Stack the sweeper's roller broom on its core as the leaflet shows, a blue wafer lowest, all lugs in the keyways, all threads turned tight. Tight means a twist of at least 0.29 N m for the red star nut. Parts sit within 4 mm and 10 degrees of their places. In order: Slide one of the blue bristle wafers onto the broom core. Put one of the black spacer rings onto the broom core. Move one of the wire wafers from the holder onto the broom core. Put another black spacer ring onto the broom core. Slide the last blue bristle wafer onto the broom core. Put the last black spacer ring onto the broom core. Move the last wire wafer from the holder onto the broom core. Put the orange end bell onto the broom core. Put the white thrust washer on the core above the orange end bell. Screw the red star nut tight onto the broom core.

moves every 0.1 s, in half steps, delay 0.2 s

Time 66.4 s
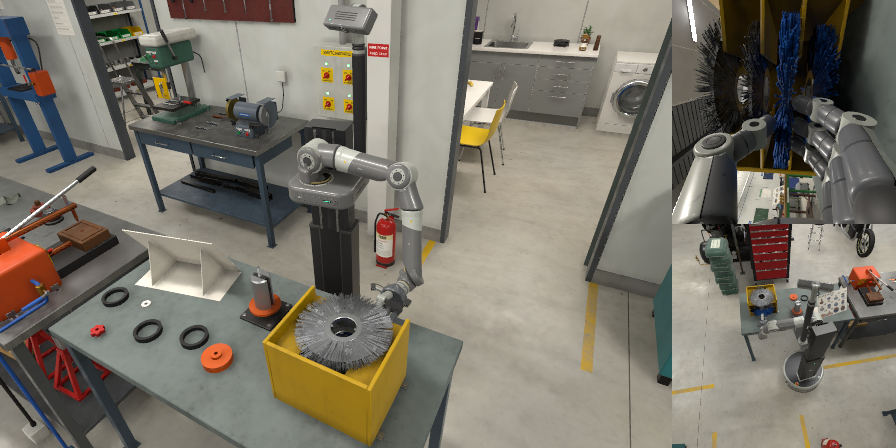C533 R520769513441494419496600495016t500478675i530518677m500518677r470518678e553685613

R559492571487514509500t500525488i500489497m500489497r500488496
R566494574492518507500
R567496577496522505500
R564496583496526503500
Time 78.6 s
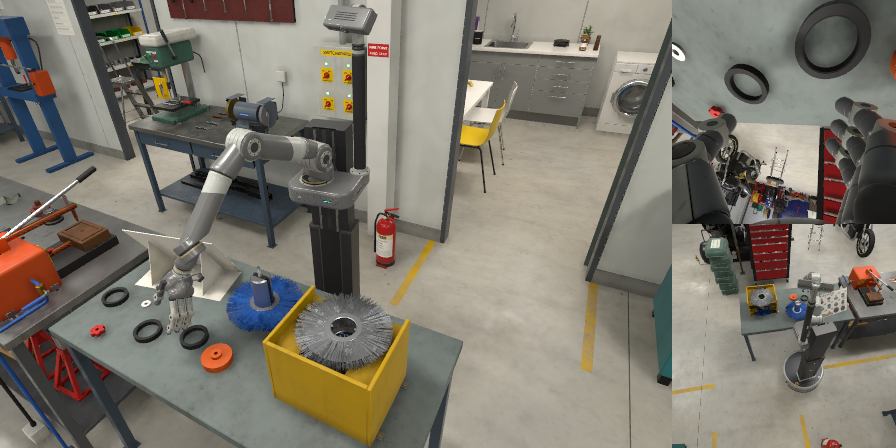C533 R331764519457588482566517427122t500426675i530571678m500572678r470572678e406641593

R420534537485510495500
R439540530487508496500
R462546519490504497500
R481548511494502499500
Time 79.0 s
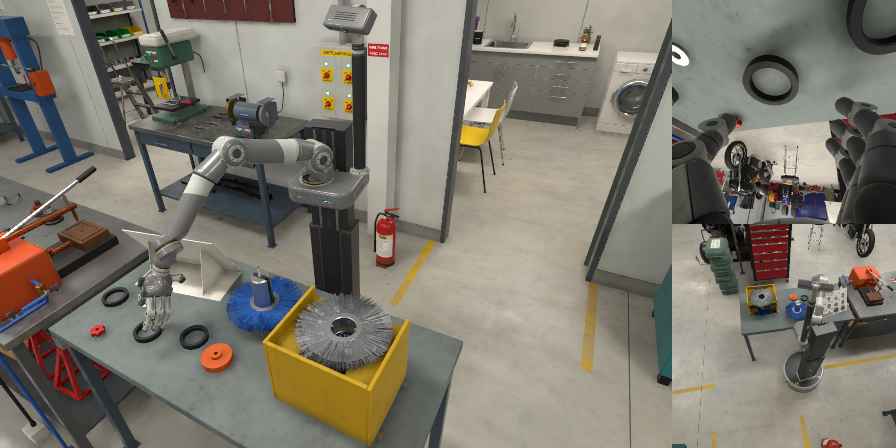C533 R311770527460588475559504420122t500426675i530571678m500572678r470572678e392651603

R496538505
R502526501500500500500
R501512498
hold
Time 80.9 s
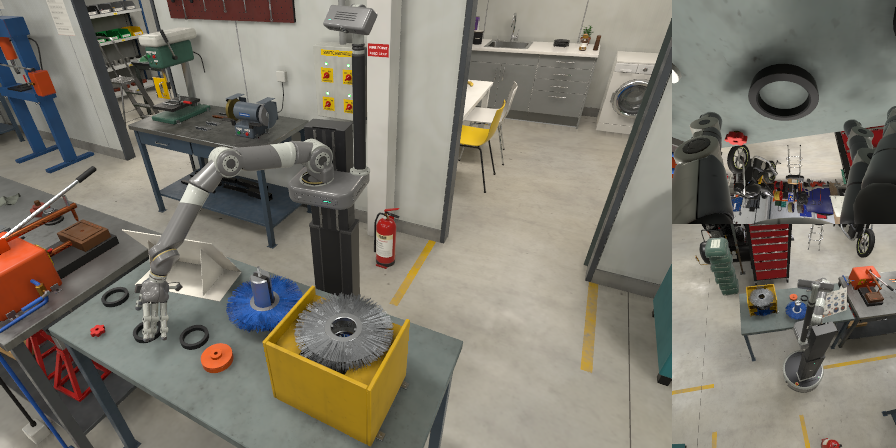C533 R307780529460588473558501418152t500407676i530624658m500590678r470624657e389659603

R500526500t500510499m500490499
R500532500t500508499m500492499
R500536500t500507500m500496500
R498532499t500501500
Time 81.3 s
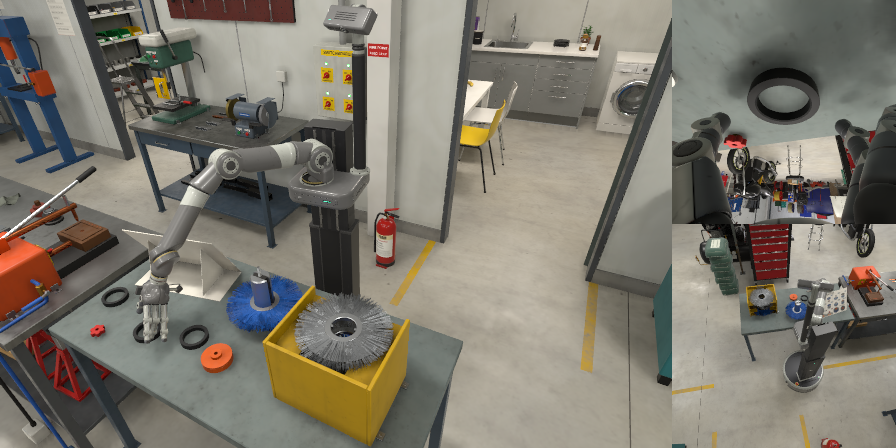C533 R307785529460588473558501418132t500420676i530621660m500576678r470625657e388663602

R500522500t500503502i500502498m500488502r500497503
R500510500t500499499i500504496m500498500r500500501
Rt500501500i500504496m500499500
Rt500512501i500502498m500486501r500498501
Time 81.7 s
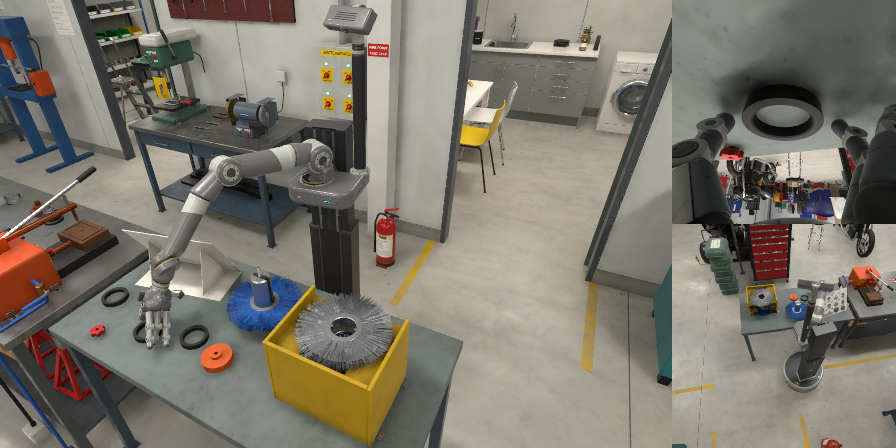C533 R307791528460588473558501418119t500424677i530620661m500567679r470624658e388667602

Rt500502499i500504496m500502499r500501499
Rt500505500i500503497m500494500r500500499
Rt500500499i500506495m500501499r500504496
Rt500509499m500494499
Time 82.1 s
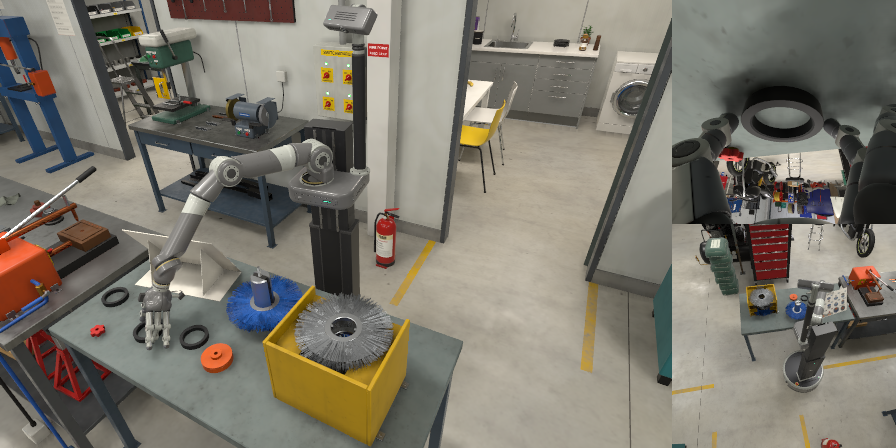C533 R307791528460588473558501418111t500429677i530619662m500564679r470621660e388667602

Rt500511499m500497499
Rt500504499i500503497m500496499
Rt500501500
Rt500500501i500501499m500493500
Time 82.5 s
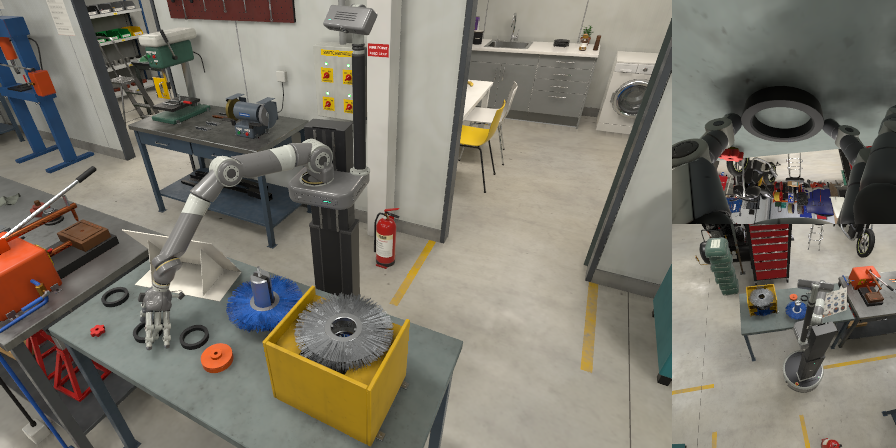C533 R307791529460588473558501418100t500437676i530624658m500560678r470620661e388667602

Rt500512501i500499501m500477499r500502499
Rt500524499i500495504m500463495r500498502
Rt500523499i500492506m500467496r500494505
R500494500498500499500t500521499i500491507m500472496r500492506
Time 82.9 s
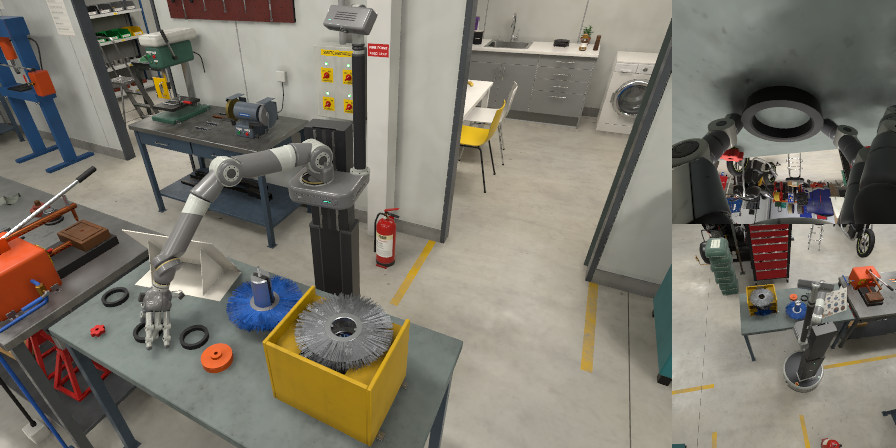C533 R307791529460588473558501418096t500436676i530621660m500555678r470620661e388667602

R502484501t500515499i500492506m500479498r500491506
R509468500500502500500t500511500i500492505m500485499r500493505
R518454500500504500500t500508500i500493505m500488500r500492505
R536442500500508500500t500506500i500495503m500491500r500492505
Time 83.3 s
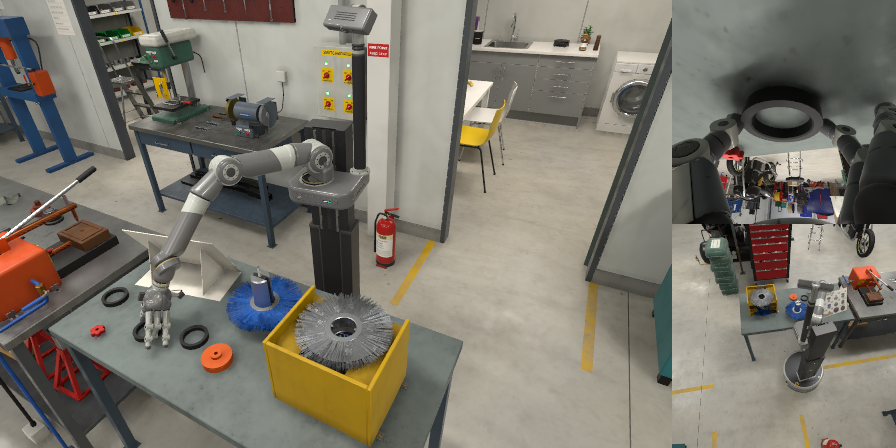C533 R307789529460587472558500418095t500437676i530611668m500556678r470611668e389663602

R550434502500514500500t500505500m500493500r500497501
R568430502502516501500t500504500i500504497m500494500r500501499
R579432503503518499500t500503500i500505497m500495500r500503497
R582432505501520498500i500505496r500506496
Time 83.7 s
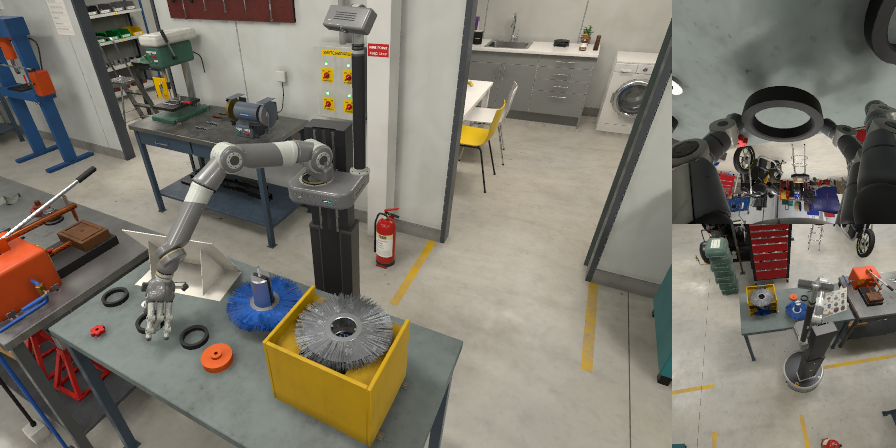C533 R316775529458587475551500414096t500437676i530605672m500557678r470604672e399645597

R583434507503520499500i500504497m500494500r500506496
R585436508503518499500t500505501m500492500r500504498
R587438509502516501500i500498501m500491500r500499501
R586440511502516501500t500506501i500496503r500496503
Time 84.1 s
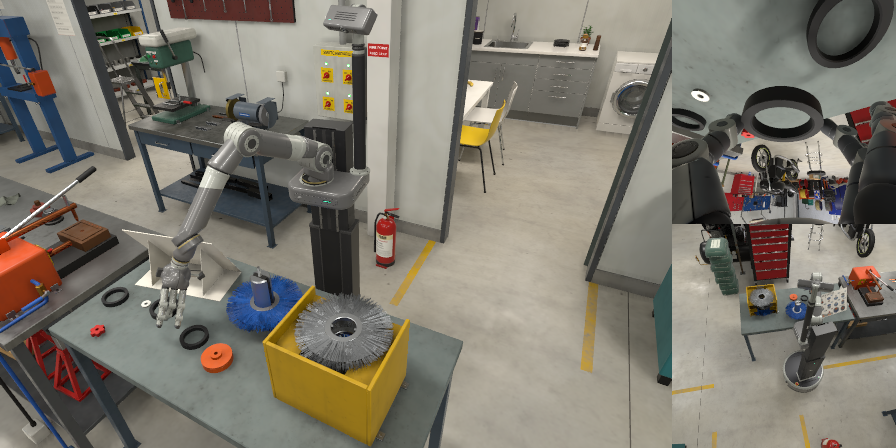C533 R335761531455587481539500408097t500437676i530611668m500557678r470610668e418628591

R588440512503518499500i500495503r500494503e578442505
R590442513503518499500t500507500i500495503m500490500r500495503
R589446514503516499500r500495503
R592450516503516499500i500495503r500495503
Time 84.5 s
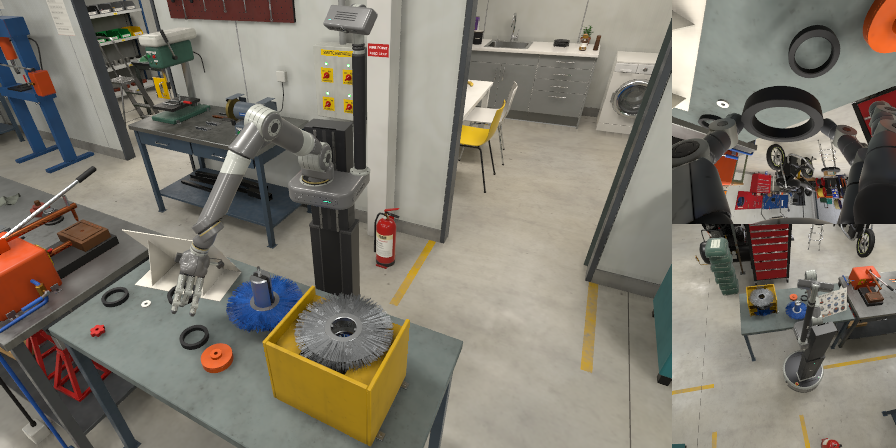C533 R356745534453587487525499403096t500437676i530606670m500557678r470605671e437614592

R594452517503516499500i500495503r500495503
R594456517503516499500i500495502
R596460518502516501500
R597466521502516501500i500497501r500499500
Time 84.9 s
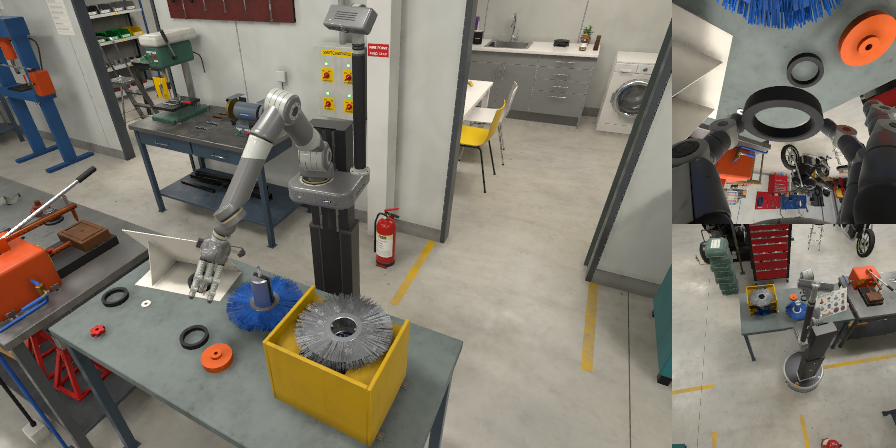C533 R374736538452587492515500401096t500437676i530602673m500557678r470600674e454604598

R600472524503516499500
R600478524503516499500m500488499r500499500
R599482526503516499500t500510500i500501500m500482499r500501500
R589490523502514501500t500518500i500503499m500470496r500503499
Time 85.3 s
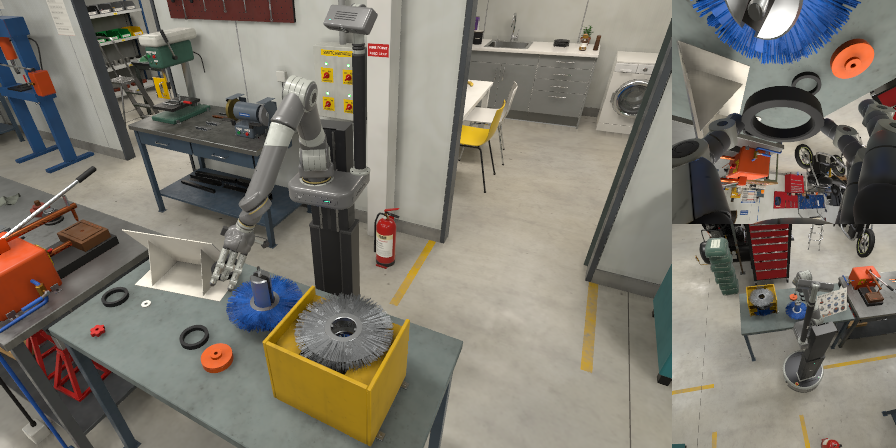C533 R396729543451587498504499400096t500438676i530598674m500557678r470599674e467598605

R574494521502512501500t500529498i500501499m500457492r500501499
R553498515503510499500t500530498i500498501m500456491r500498501
R531500509i500496502r500497501
R513500504i500496502r500496502
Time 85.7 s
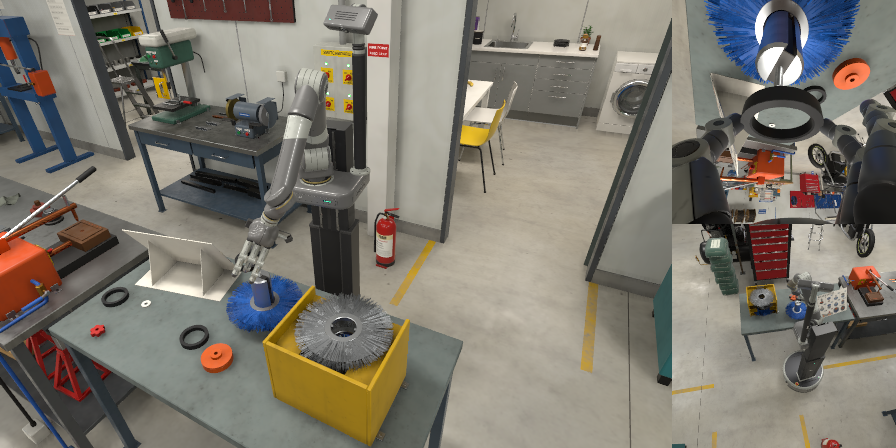C533 R415726549451587503493500400094t500438676i530599674m500555678r470600674e473595610

Rt500530497
hold
hold
hold
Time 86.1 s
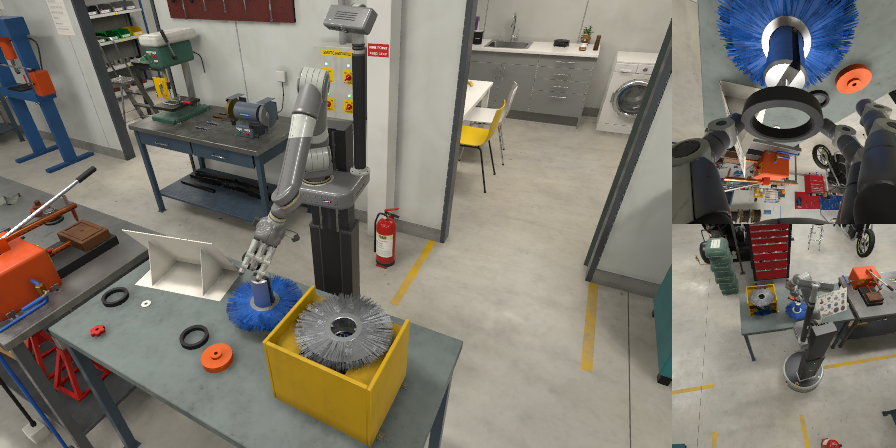C533 R417726549451587504492500400094t500438676i530596676m500556678r470596676e474595611

hold
R500500500i500513493r500515492
Ri500515492
Ri500515491r500515491
Ri500514490r500513491
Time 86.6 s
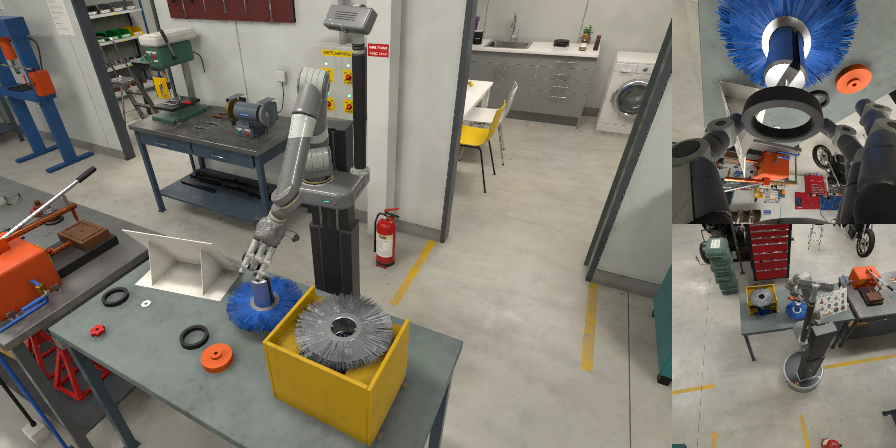C533 R417727549451587504492501400094t500438676i530605671m500556678r470607671e474595611

Ri500512491r500512491
hold
hold
hold
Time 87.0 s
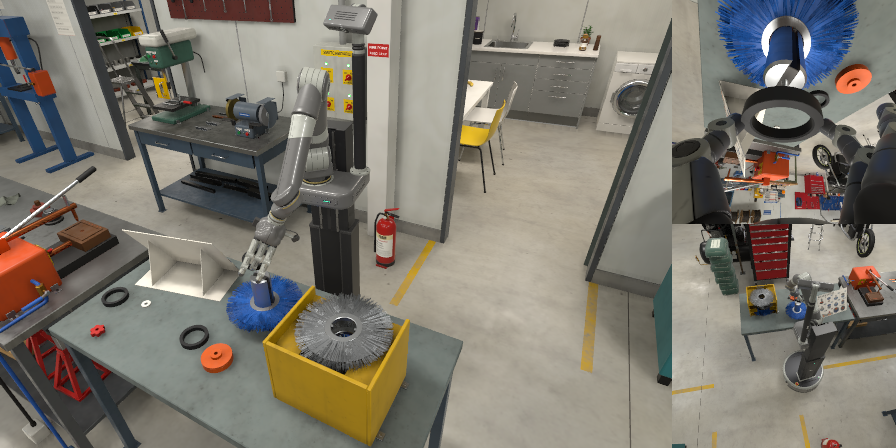C533 R417727549451587504492501400094t500438676i530619662m500555678r470619662e474595611

hold
hold
R500508500
R503520499498502499500
R503538499
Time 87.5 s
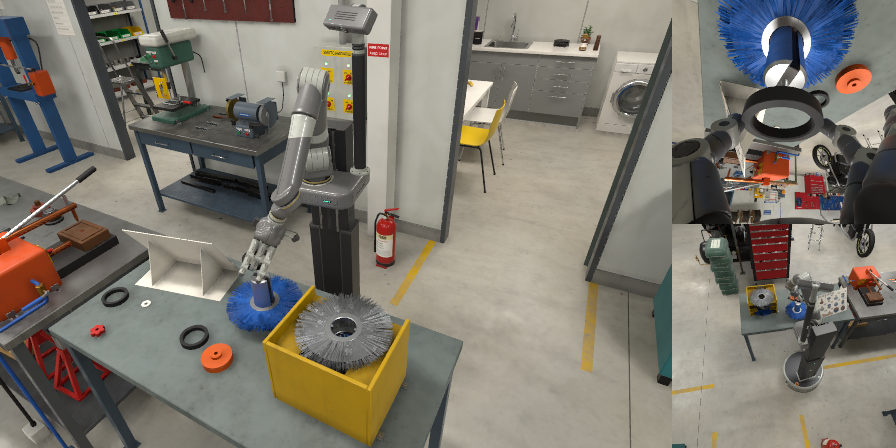C533 R417728549452587504492500400094t500438676i530621660m500556678r470622660e474595610

R502556501
R500566500
R500570500
R500570500
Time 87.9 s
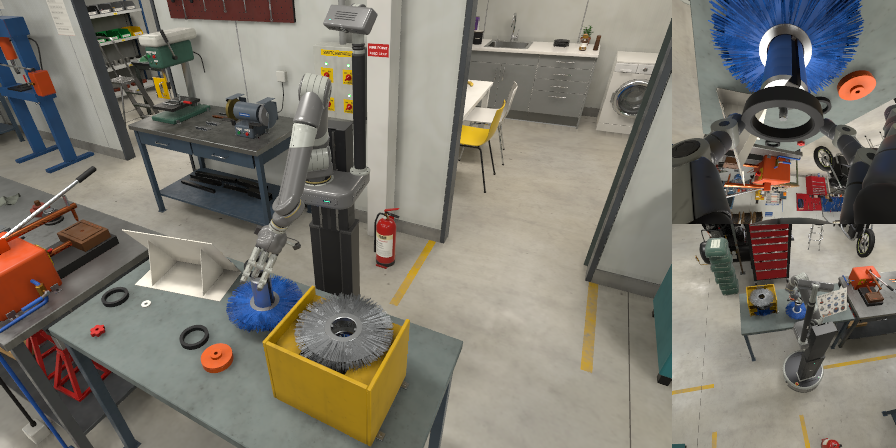C533 R417739549452587504491500400094t500438676i530621660m500556678r470622660e476601602

R500570500
R502574501
R502576501
R500572500
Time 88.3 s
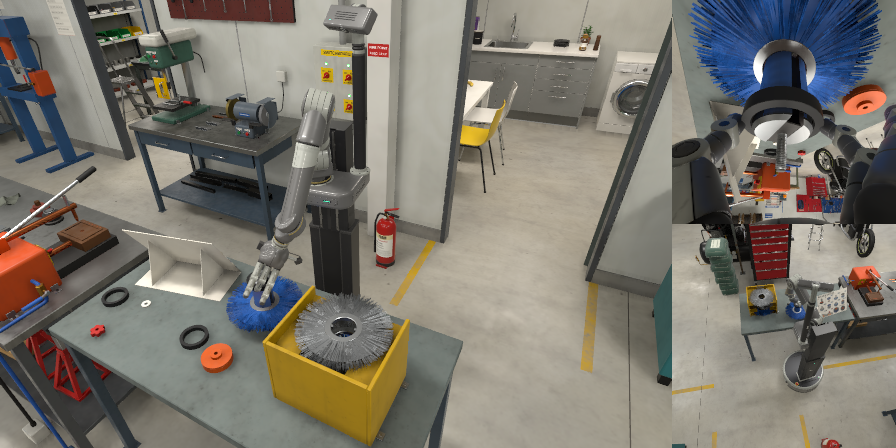C533 R417758549452587505491500400094t500438676i530621660m500556678r470622660e479611590

R500566500
R500554500
R501538503
R501522503
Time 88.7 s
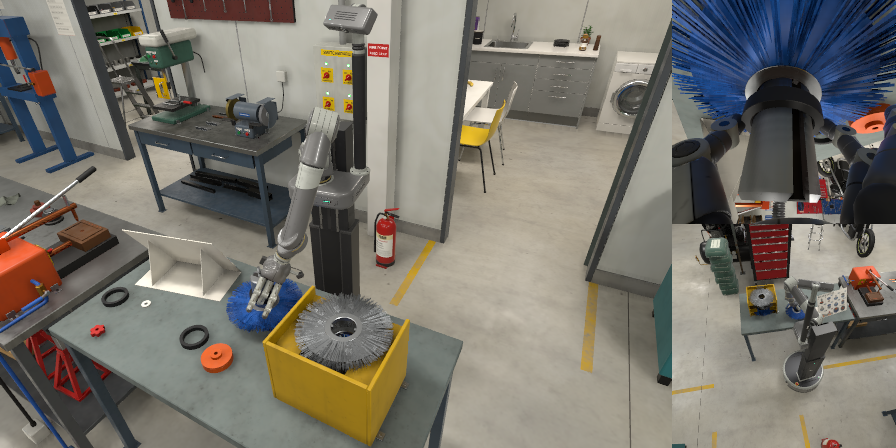C533 R417770549452587504491500400094t500438676i530621660m500556678r470622660e481623580

R500510500
hold
hold
hold
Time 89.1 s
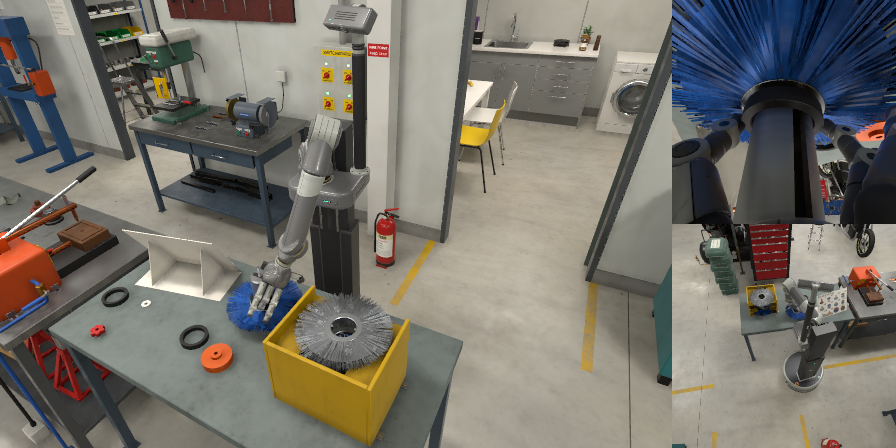C533 R417774549452588504492500400094t500438676i530621660m500556678r470622660e482625578

R500500500t500515500m500477498
Rt500499500m500499500
Rt500498500m500501500
Rt500497500m500502500
Rt500497500m500503500
Rt500493500i500501499m500508500r500501499
Rt500490500i500502498m500511500r500502498
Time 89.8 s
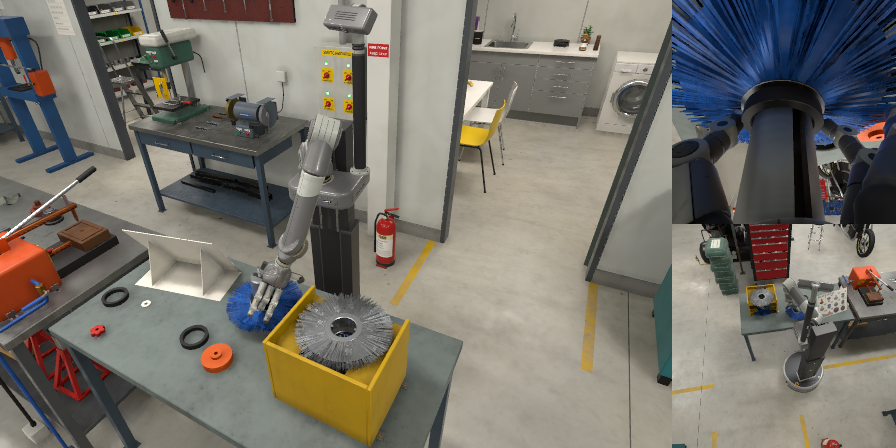C533 R417774549452588504492500400100t500435676i530621660m500559678r470622660e482625578

Rt500494500i500503498r500502498
Rr500502498
Ri500501499
Rr500501499
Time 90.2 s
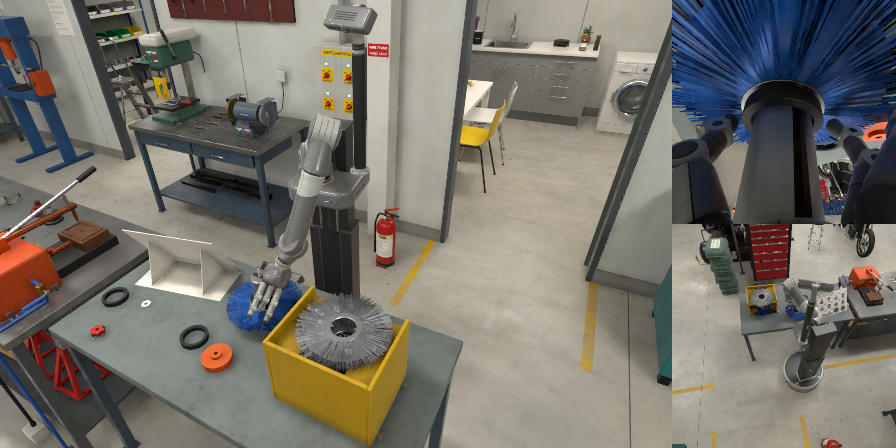C533 R417774549452588504492500400117t500428676i530625657m500569678r470623658e482625578

Ri500501499
R500496500i500503497
R500492500i500503497
R499482502i500504496
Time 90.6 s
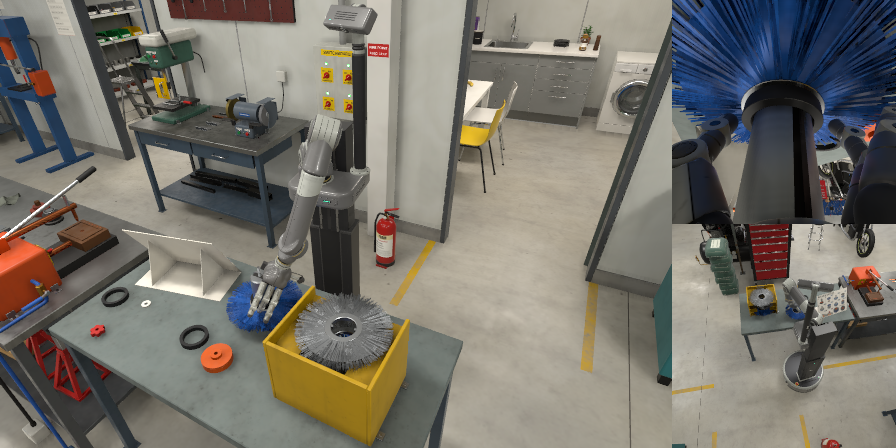C533 R417774549452588504492500400118t500428676i530621660m500569678r470624657e482625578

R499472502
R499468502i500505496
R500468500i500505496
R500472500
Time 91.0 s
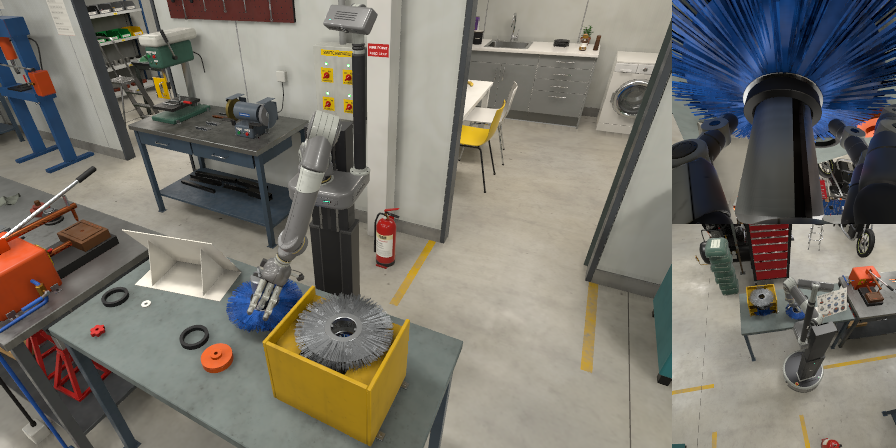C533 R417768549452588504492500400118t500428676i530621660m500569678r470624657e481620582

R500480500i500501499
R500488500i500501499
hold
hold
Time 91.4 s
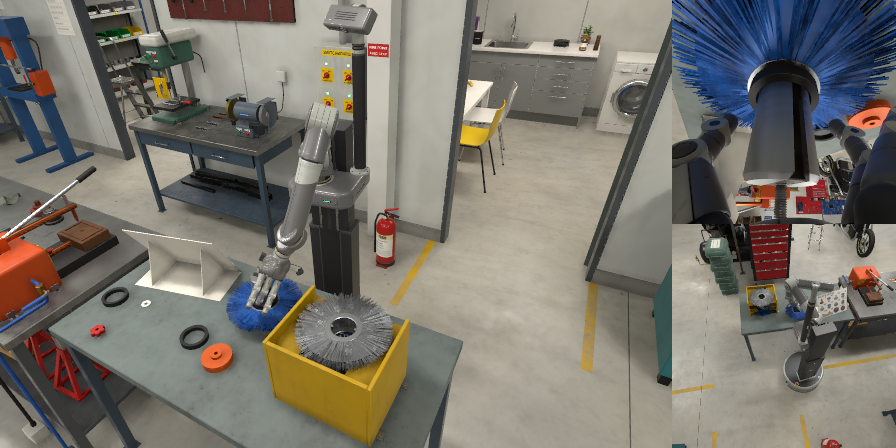C533 R417763549452588504492500400118t500428676i530623658m500569678r470624657e480616585

hold
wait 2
Rt500497500i500497502m500503500r500496504
Rt500491501i500486510m500510501r500485511
Rt500487502i500475516m500517501r500474518
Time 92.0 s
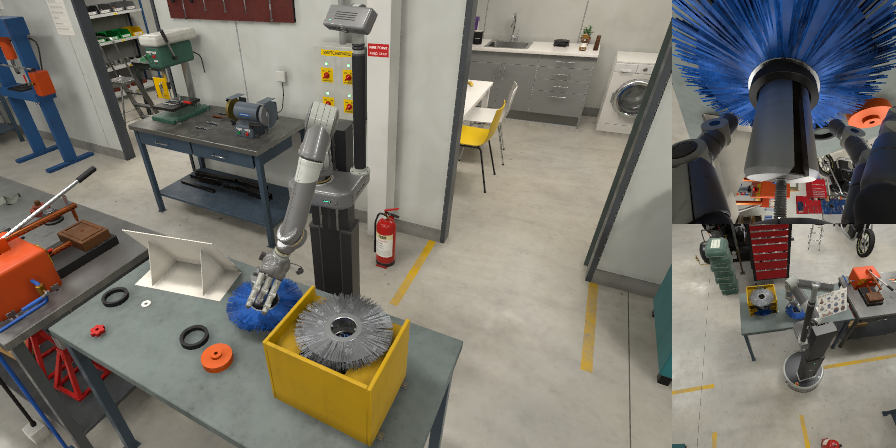C533 R417763549452588504492500400119t500428676i530622659m500570678r470624657e480617585

Rt500483500i500479513m500517500r500475516
Rr500479511
Rm500504499
Rt500497499i500504497
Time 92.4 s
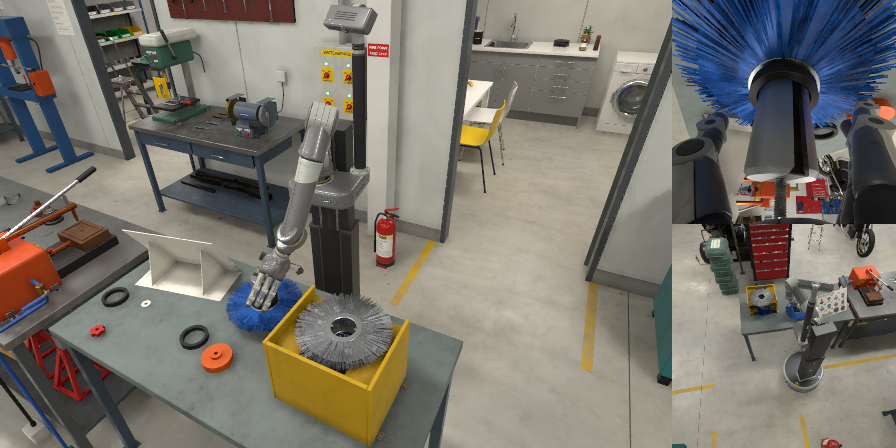C533 R417763549452588504492500400152t500411677i530592680m500590678r470597676e480617585

Ri500505497
Rt500503499i500497497m500496500r500495500
R507498499502496501500t500511499i500489497m500488500r500488500
R517496497505492503500t500511500m500488500r500489500
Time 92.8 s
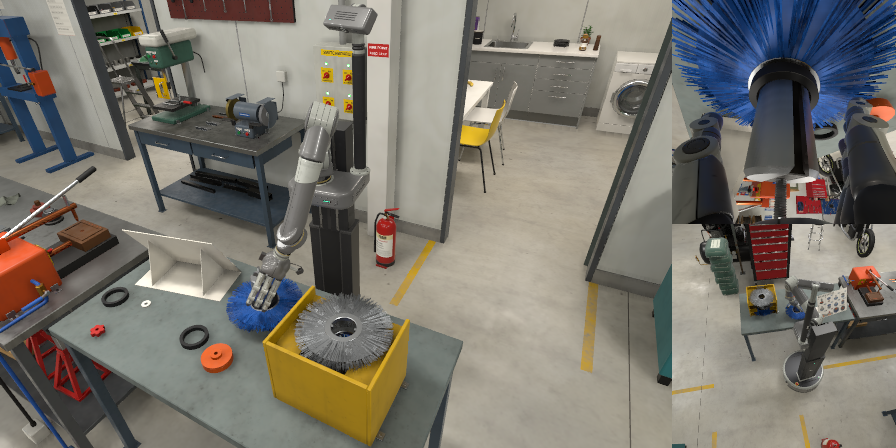C533 R417763549452588504492500400152t500410676i530586681m500587678r470587678e480617585

R531492495510486503500t500510499i500494497m500489499r500489499
R544488492514480503500t500508499i500491499m500489499r500489499
R555484491518474504500t500507500i500488500m500489500r500489500
R562480492519472507500t500506500i500488500m500488500r500488500
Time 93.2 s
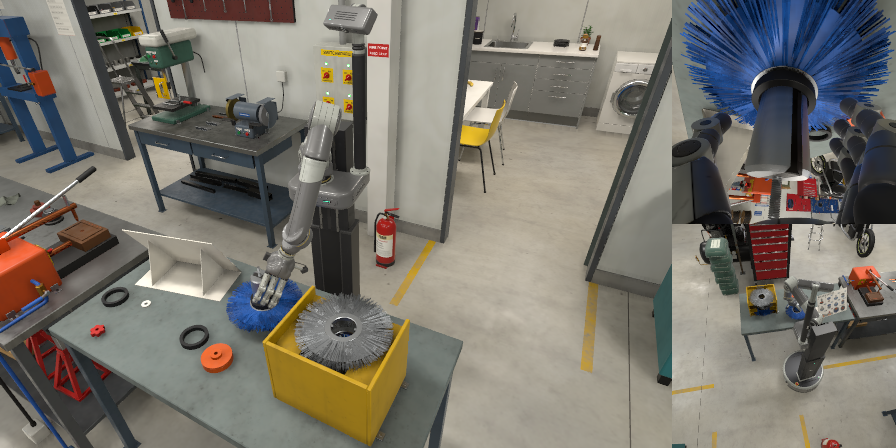C533 R424762548450586505502507400128t500422676i530575678m500573678r470574678e484616586

R566480492521470508500t500507500i500488500m500487500r500487500
R568478493521470508500t500508500i500488500m500488500r500488500
R567478495521470508500t500508500i500488500m500488500r500488500
R569476496521470508500t500509500i500488500m500488500r500488500
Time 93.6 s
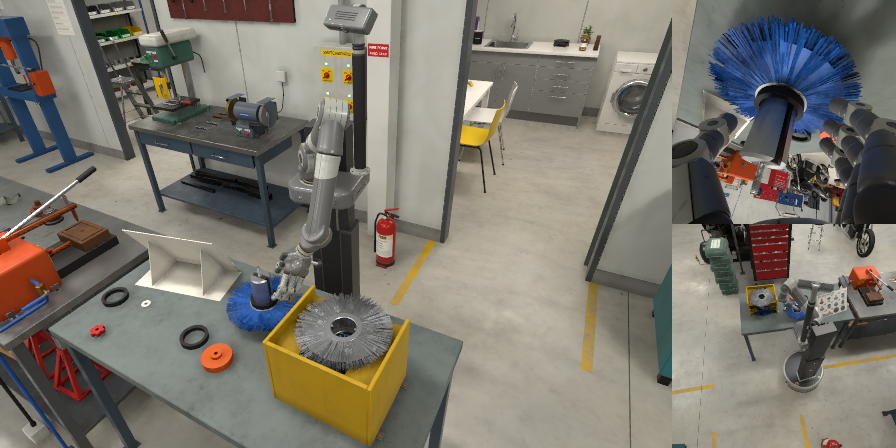C533 R440756546443582505527525407103t500431676i530558678m500557678r470557678e492614590

R569474496520472510500t500510500i500488500m500488500r500488500
R571472497519472511500t500511499i500488500m500488500r500488500
R572472499521472512500t500511499i500488500m500488500r500488500
R572470499520470514500t500511500i500488500m500488500r500488500
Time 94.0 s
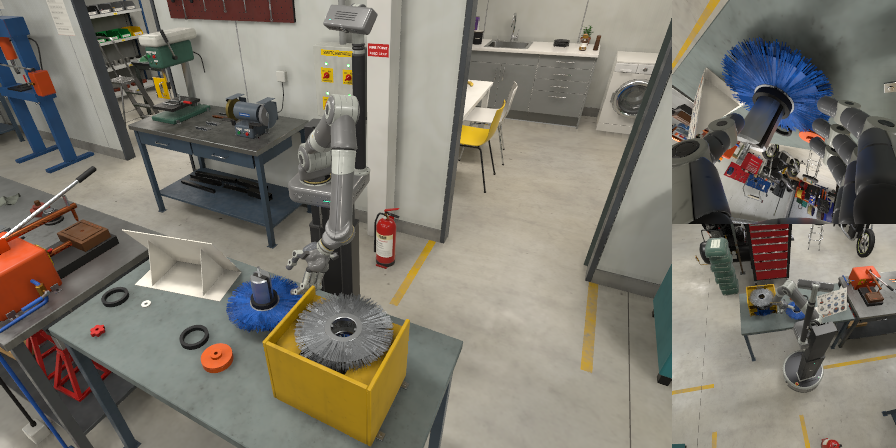C533 R454751546437578504543539418081t500440676i530546678m500544678r470545678e499613595

R571468497518470513500t500512500i500488500m500488500r500488500
R572466498518472513500t500512500i500488500m500489500r500488500
R572464495517472515500t500512500i500495500m500495500r500495500
R573464491516470517500t500512500i500495500m500496500r500495500
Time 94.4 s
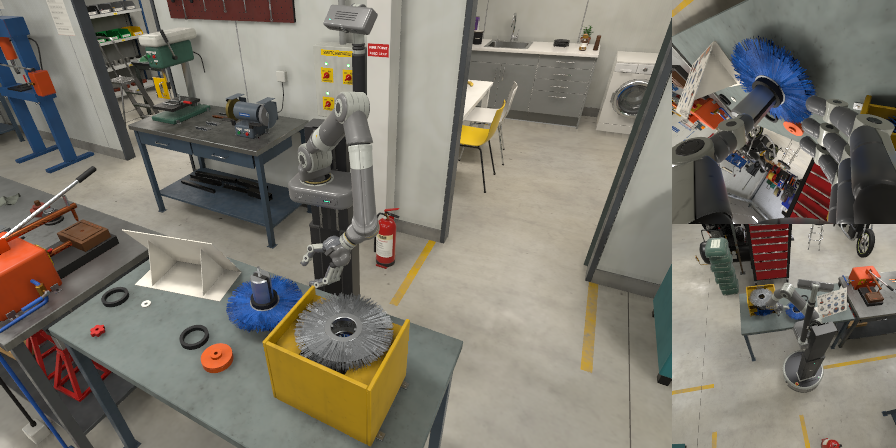C533 R472742545428570498556556439051t500454676i530530678m500529678r470529678e507612600

R574464489516470517500t500512500i500497500r500498500
R571462486515472519500t500512500
R570462479515472519500t500502500m500498500r500498500
R570462474514470518500t500509498i500494499m500494499r500494499
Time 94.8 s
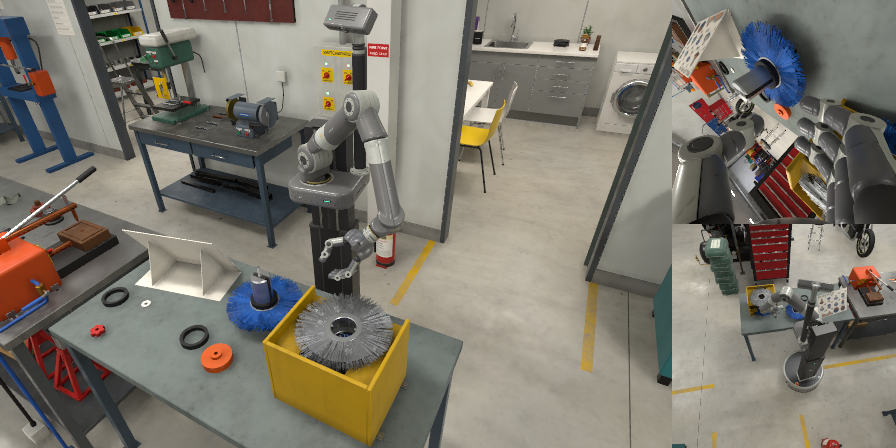C533 R488733542421561489560570460036t500467676i530527678m500527678r470526678e515613605

R569462469514470518500t500502500i500499500m500499500r500499500
R568462462514470518500t500510498i500496499m500497499r500497499
R565462454514470518500t500501501i500502501m500503501r500503501
R563462448514468518500
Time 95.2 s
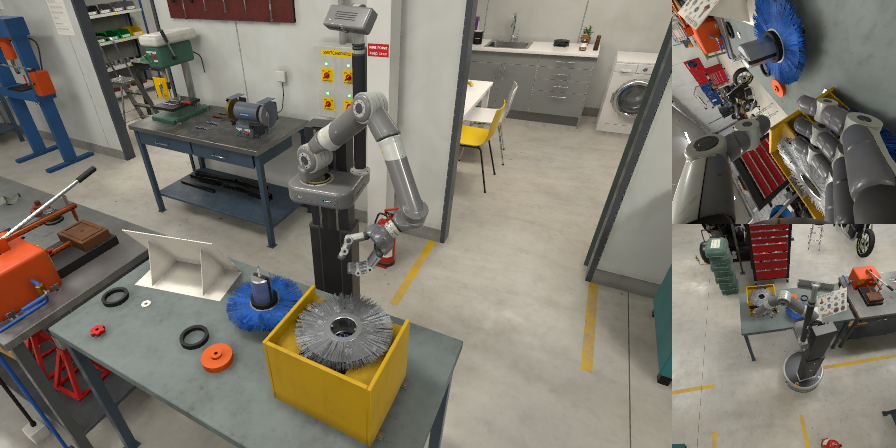C533 R502725536418553478557579480029t500471675i530524678m500524678r470523678e523616609

R562464441512468517500t500498501
R562466437512468517500m500501500r500501500
R561468430514468516500i500501500
R558468426514470513500
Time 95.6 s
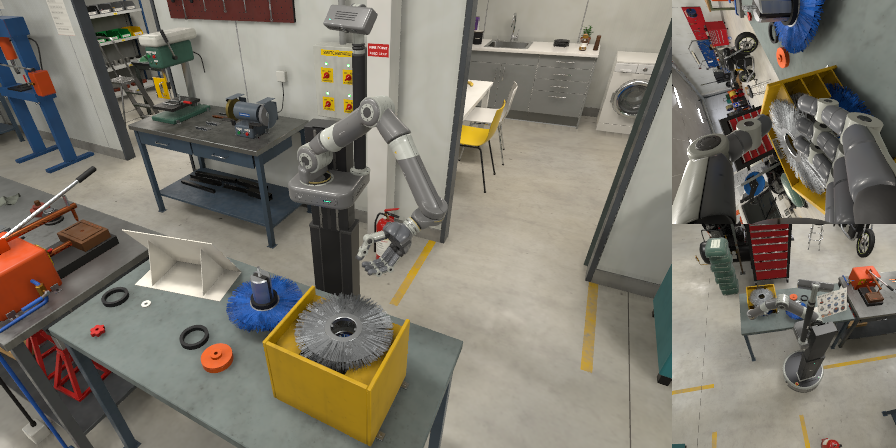C533 R517717523419546463549587502030t500472676i530525678m500526678r470526678e529621610

R549474431512472512500
R540478437510476512500
R527484453507482508500
R516490472503488504500
